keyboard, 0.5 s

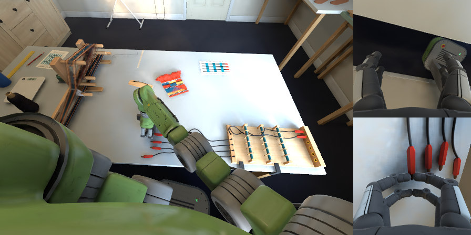R -144 713 317, -4 97 -25, -15 -26 -95, 3, tips 18 -9 130, 18 9 130, -18 7 129, -18 -7 128. L -468 644 108, 0 100 0, 99 0 15, 126, tips 18 74 147, 18 -74 147, -18 -74 147, -18 74 147. Base. Camera 1465, 0 86 51, 100 0 0

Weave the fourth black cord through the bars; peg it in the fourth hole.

R> d37 r40 s2 i10 q1 l2 x3 index 0 -1 0
